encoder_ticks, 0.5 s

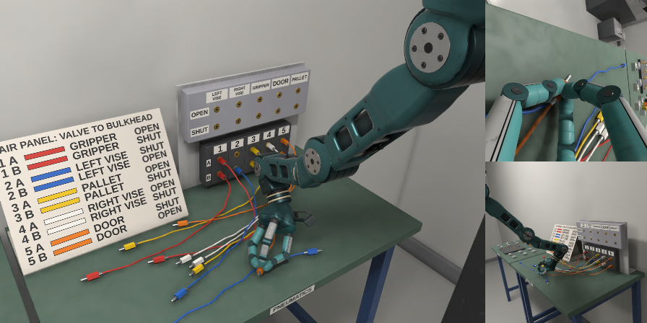R joints 3 31 34 1 -110 -91, 351 82 27, -51 68 -52, 49 73 47, 0, tips 0 -10 151, 1 1 146, -12 7 150. Torso joints 824. Base. Camera -265 531 739, 74 -45 -50, -50 -86 5
2085,2397,2436,2055,795,1010,0,0,-10,151,1,1,146,-12,7,150,824,0,0,2048

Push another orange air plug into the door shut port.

2094,2415,2423,2056,781,975,0,0,4,144,-8,-4,140,4,-2,140,825,0,0,2048
